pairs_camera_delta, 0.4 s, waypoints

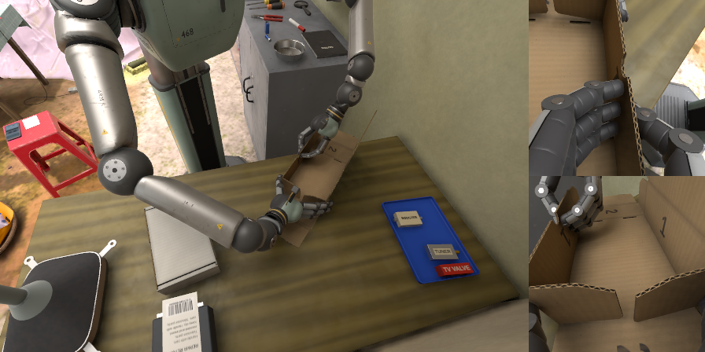R 120 47 744, 55 -42 73, 81 50 -32, 126, tips 0 -83 140, 23 94 133, 0 97 132, -23 88 139. L 141 -79 822, -55 77 33, -73 -63 26, 0, tips 0 13 144, 23 -2 144, 0 -3 145, -23 -4 144. Base. Camera 674, 2 -56 -82

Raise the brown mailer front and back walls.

R: position x=+2 y=-2 z=+1 rotation rx=+0.2 ry=-0.3 rz=-0.2 thumb thumb_x=+0 thumb_y=+24 thumb_z=+8 index index_x=+0 index_y=-12 index_z=+6 middle middle_x=+0 middle_y=-12 middle_z=+7 ring ring_x=+0 ring_y=-20 ring_z=+8 | L: position x=+0 y=+5 z=+6 rotation rx=+0.3 ry=+0.2 rz=-0.2 thumb thumb_x=+0 thumb_y=-23 thumb_z=-12 index index_x=+0 index_y=+7 index_z=-3 middle middle_x=+0 middle_y=+11 middle_z=-4 ring ring_x=+0 ring_y=+7 ring_z=-3 | base forward=+0 left=+0 turn_left=+0.0
